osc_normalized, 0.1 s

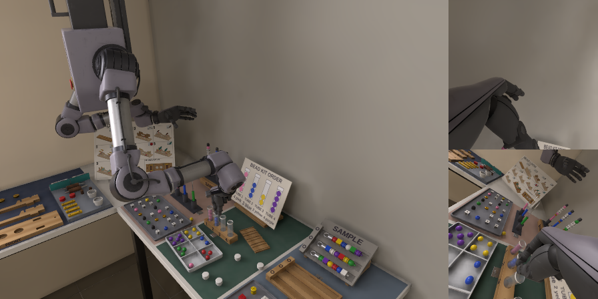R 303 -316 866, 0 0 -100, 7 100 0, 0, tips 13 42 124, 21 51 126, 5 43 71, -11 40 63, -27 38 57. L 345 107 1104, 40 -89 -22, -88 -30 -37, 96, tips 15 12 123, 26 -105 124, 5 -106 125, -16 -106 121, -40 -102 103. Base. Camera -98 -1221 1560, 39 82 -41, 90 -44 -3

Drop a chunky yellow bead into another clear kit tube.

[-0.075, 0.085, -0.005, -0.001, 0.000, 0.014, 0.85, 0.000, -0.032, 0.001, 0.000, 0.032, 0.001, 0.000, 0.000, 0.000, 0.000, 0.000, 0.015, 0.000, 0.000, 0.000, 0.000, 0.000, 0.000, 0.000, 0.000, 0.000, -1.00, 0.000, 0.000, 0.000, 0.000, 0.000, 0.000, 0.000, 0.000, 0.000, 0.000, 0.000, 0.000, 0.000, 0.000, 0.000, 0.000, 0.000, 0.000]
